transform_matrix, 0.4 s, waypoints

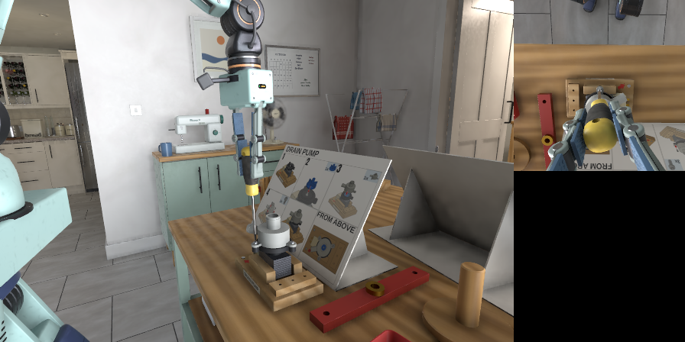R 477 58 270, 0 0 -100, -47 88 0, 30. Base. Camera 362 -501 374, 22 95 -20, 97 -23 -4
matrix: -0.880 -0.474 0.002 0.477 -0.474 0.880 -0.002 0.058 0.000 -0.003 -1.000 0.270; gripper: 0.030
base: 0.000 0.000 0.000

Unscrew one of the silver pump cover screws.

matrix: -0.887 0.462 0.002 0.477 0.462 0.887 0.005 0.063 0.001 0.006 -1.000 0.270; gripper: 0.021
